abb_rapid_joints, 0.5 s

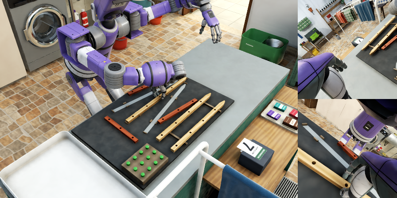R joints 120 10 -93 72 120 -102 -117, 458 8 34, 4 2 -100, -100 -2 -4, 22, tips 14 26 125, 23 64 126, 6 63 125, -10 43 56. L joints 122 85 -60 106 94 -82 8, 472 387 229, 0 0 -100, -97 25 0, 96, tips 15 12 123, 21 -106 124, 4 -106 125, -13 -107 122. Torso joints 342. Base. Camera 1208 -872 1007, -52 55 -65, 73 68 0
T_ROB_R: MoveAbsJ [120.2,9.9,-92.9,71.6,120.1,-102.5,-117.3], vmax, fine, tool0;
T_ROB_R: g_MoveTo 22.2;
T_ROB_R: Set_thumb [14.3,26.2,124.8];
T_ROB_R: Set_index [23.4,63.6,125.8];
T_ROB_R: Set_middle [5.9,63.2,125.3];
T_ROB_R: Set_ring [-10.0,43.0,55.9];
T_ROB_L: MoveAbsJ [122.4,84.9,-59.8,106.0,93.6,-82.4,8.1], vmax, fine, tool0;
T_ROB_L: g_MoveTo 96.0;
T_ROB_L: Set_thumb [15.1,12.0,123.1];
T_ROB_L: Set_index [21.1,-105.7,124.2];
T_ROB_L: Set_middle [4.0,-106.2,125.3];
T_ROB_L: Set_ring [-12.5,-106.9,121.5];
Set_torso [342.4];
Set_base [0.0,0.0,0.0];

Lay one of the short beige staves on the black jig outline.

T_ROB_R: MoveAbsJ [123.0,13.5,-91.2,74.4,124.6,-99.0,-106.4], vmax, fine, tool0;
T_ROB_R: g_MoveTo 32.6;
T_ROB_R: Set_thumb [14.9,22.0,124.8];
T_ROB_R: Set_index [23.3,70.2,125.8];
T_ROB_R: Set_middle [6.1,70.2,125.3];
T_ROB_R: Set_ring [-9.9,40.7,65.7];
